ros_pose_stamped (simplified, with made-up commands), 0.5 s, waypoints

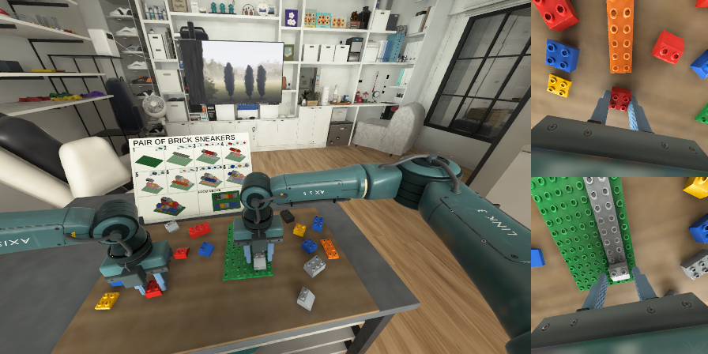R 414 -43 49, 0 -1 -100, -5 -100 1, 44. L 390 211 27, 0 0 -100, 8 -100 0, 30. Base. Camera 118 -14 461, 85 -13 -50, -15 -99 0
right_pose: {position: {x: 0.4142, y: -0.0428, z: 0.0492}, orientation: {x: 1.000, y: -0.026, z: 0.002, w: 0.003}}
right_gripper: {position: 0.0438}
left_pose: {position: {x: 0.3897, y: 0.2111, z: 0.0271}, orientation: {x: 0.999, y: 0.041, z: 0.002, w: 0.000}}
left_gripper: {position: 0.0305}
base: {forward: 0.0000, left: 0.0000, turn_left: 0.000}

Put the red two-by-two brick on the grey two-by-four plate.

right_pose: {position: {x: 0.4266, y: -0.0774, z: 0.0742}, orientation: {x: 0.997, y: -0.071, z: 0.002, w: 0.003}}
left_pose: {position: {x: 0.3962, y: 0.1846, z: 0.0626}, orientation: {x: 0.999, y: 0.034, z: 0.002, w: 0.001}}
left_gripper: {position: 0.0000}
base: {forward: -0.0001, left: 0.0002, turn_left: 0.000}
